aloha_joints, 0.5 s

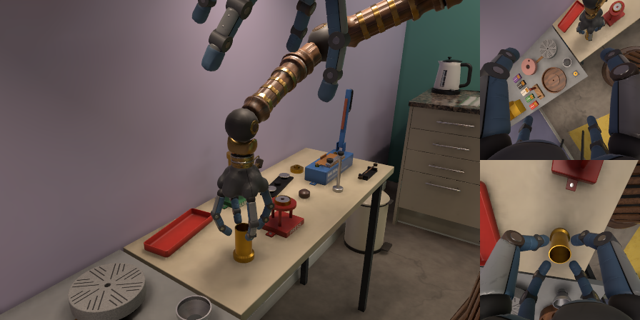R joints -2 67 -107 72 72 -68 -56, 581 184 98, 0 0 -100, -74 67 0, 66, tips 0 -43 179, 43 0 179, 0 43 179, -42 0 179. L joints -17 99 74 147 -90 -110 -42, 397 474 585, 43 -4 -90, -7 -100 1, 195, tips 0 110 179, 110 0 179, 0 -110 179, -110 0 179. Torso joints 562. Base. Camera 169 958 627, 44 -82 -36, -88 -47 -1
[-0.298, 1.730, 1.288, 2.570, -1.573, -1.914, -0.739, 1.00, 0.000, 0.110, 0.179, 0.110, 0.000, 0.179, 0.000, -0.110, 0.179, -0.110, 0.000, 0.179, -0.043, 1.169, -1.875, 1.260, 1.251, -1.179, -0.972, 0.34, 0.000, -0.043, 0.179, 0.043, 0.000, 0.179, 0.000, 0.043, 0.179, -0.042, 0.000, 0.179, 0.562, 0.000, 0.000, 0.000]

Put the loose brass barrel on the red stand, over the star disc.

[-0.298, 1.730, 1.286, 2.569, -1.574, -1.915, -0.738, 1.00, 0.000, 0.110, 0.179, 0.110, 0.000, 0.179, 0.000, -0.110, 0.179, -0.110, 0.000, 0.179, -0.058, 1.153, -1.891, 1.223, 1.249, -1.149, -0.983, 0.34, 0.000, -0.043, 0.179, 0.043, 0.000, 0.179, 0.000, 0.042, 0.179, -0.042, 0.000, 0.179, 0.561, 0.000, 0.000, 0.000]
